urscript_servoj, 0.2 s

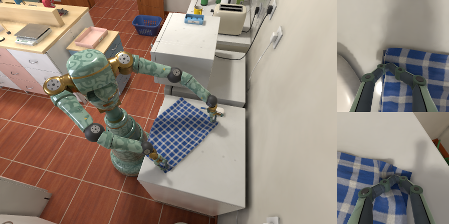R joints 73 -7 -110 46 -129 33 -35, 525 119 860, 57 29 -77, 45 -89 0, 0, tips 0 0 92, 0 2 96. L joints 67 58 -93 36 -74 46 -99, 433 521 861, 30 9 -95, 30 -95 0, 0, tips 0 -1 92, 0 -3 96. Torso joints 436. Camera 770 20 1784, -49 26 -83, 51 86 -3
servoj([1.2772, -0.1299, -1.9177, 0.7982, -2.2520, 0.5843, -0.6040]) # right
rq_move(255) # right
set_thumb([0.000, 0.000, 0.092]) # right
set_index([0.000, 0.002, 0.096]) # right
servoj([1.1738, 1.0136, -1.6196, 0.6249, -1.2938, 0.8111, -1.7287]) # left
rq_move(255) # left
set_thumb([0.000, -0.001, 0.092]) # left
set_index([0.000, -0.003, 0.096]) # left
set_torso([0.436])

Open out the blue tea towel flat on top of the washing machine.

servoj([1.2795, -0.1178, -1.9179, 0.8080, -2.2507, 0.5822, -0.6066]) # right
set_thumb([0.000, 0.026, 0.065]) # right
set_index([0.000, -0.034, 0.040]) # right
servoj([1.1668, 1.0004, -1.6127, 0.5977, -1.2834, 0.8138, -1.7476]) # left
set_thumb([0.000, -0.026, 0.066]) # left
set_index([0.000, 0.034, 0.042]) # left
